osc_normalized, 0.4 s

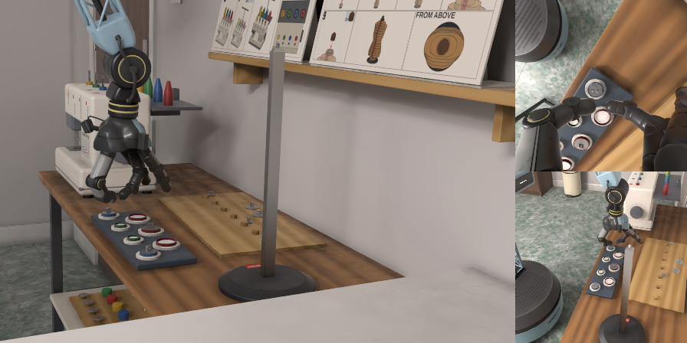R 673 124 53, -5 8 -100, 76 65 1, 14, tips 0 -20 157, 30 123 159, 0 17 160, -30 122 159. Camera 507 -1286 418, 31 93 -21, 95 -31 4

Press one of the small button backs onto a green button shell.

[0.549, -0.129, 0.002, -0.002, -0.153, 0.498, 0.80, 0.000, 0.000, 0.000, 0.000, 0.003, -0.006, 0.000, 0.007, 0.002, 0.000, 0.000, 0.000]
